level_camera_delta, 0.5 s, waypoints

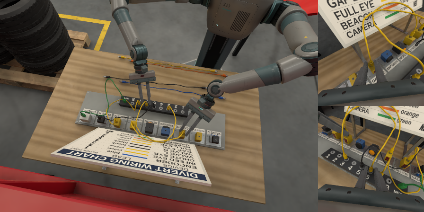R -48 851 391, 12 71 -70, -98 0 -18, 24. L 146 834 231, -45 70 -55, -77 0 64, 24. Base. Camera 1773, 2 92 40, 100 -2 0

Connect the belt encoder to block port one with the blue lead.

R501498501500500500500 L500499501500500500500 B500500500
